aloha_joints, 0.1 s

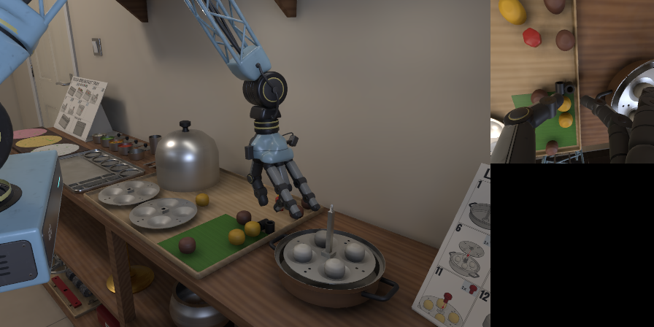R joints -40 41 -24 112 20 32 79, 636 197 916, 2 -9 -100, 27 -96 9, 31, tips 0 -28 176, 30 122 159, 0 26 178, -30 123 159. Torso joints 566. Camera 260 -597 1328, 34 88 -34, 93 -37 -1
[-0.700, 0.715, -0.418, 1.950, 0.346, 0.558, 1.372, 0.20, 0.000, -0.028, 0.176, 0.030, 0.122, 0.159, 0.000, 0.026, 0.178, -0.030, 0.123, 0.159, 0.566]

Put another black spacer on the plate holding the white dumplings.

[-0.729, 0.736, -0.459, 1.939, 0.401, 0.585, 1.505, 0.20, 0.000, -0.028, 0.176, 0.030, 0.125, 0.157, 0.000, 0.026, 0.179, -0.030, 0.125, 0.156, 0.566]
